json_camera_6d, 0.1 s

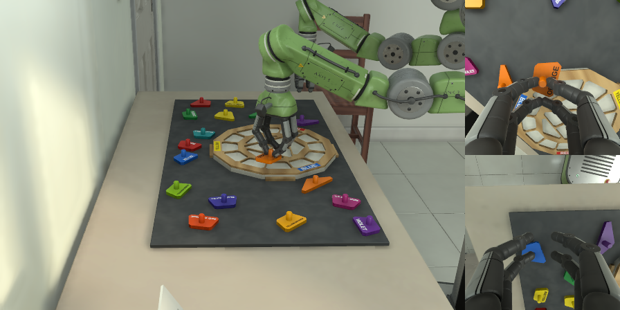R 238 -229 1835, -1 91 41, 4 41 -91, 27, tips 18 -21 147, 18 21 146, -18 21 146, -18 -21 146. L 103 -16 1340, -1 91 41, -84 -23 49, 7, tips 18 11 145, 18 -11 146, -18 -5 143, -18 5 143. Base. Camera 632, 2 -91 -42
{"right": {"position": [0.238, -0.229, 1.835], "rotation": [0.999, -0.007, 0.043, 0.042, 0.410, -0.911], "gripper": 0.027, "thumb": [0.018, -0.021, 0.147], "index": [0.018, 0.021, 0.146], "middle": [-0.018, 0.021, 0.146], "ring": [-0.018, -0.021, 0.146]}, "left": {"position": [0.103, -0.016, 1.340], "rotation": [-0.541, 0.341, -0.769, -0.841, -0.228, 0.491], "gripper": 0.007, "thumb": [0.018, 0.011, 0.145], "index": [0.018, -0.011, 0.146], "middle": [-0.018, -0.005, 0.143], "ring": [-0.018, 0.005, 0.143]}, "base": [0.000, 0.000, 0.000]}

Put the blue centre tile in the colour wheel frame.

{"right": {"position": [0.225, -0.230, 1.837], "rotation": [0.994, -0.034, 0.107, 0.111, 0.415, -0.903], "gripper": 0.027, "thumb": [0.018, -0.022, 0.147], "index": [0.018, 0.022, 0.146], "middle": [-0.018, 0.022, 0.146], "ring": [-0.018, -0.022, 0.146]}, "left": {"position": [0.082, -0.035, 1.383], "rotation": [-0.577, 0.328, -0.748, -0.816, -0.253, 0.519], "gripper": 0.000, "thumb": [0.018, -0.007, 0.137], "index": [0.018, 0.017, 0.131], "middle": [-0.018, 0.016, 0.131], "ring": [-0.018, -0.016, 0.131]}, "base": [0.000, 0.000, 0.000]}
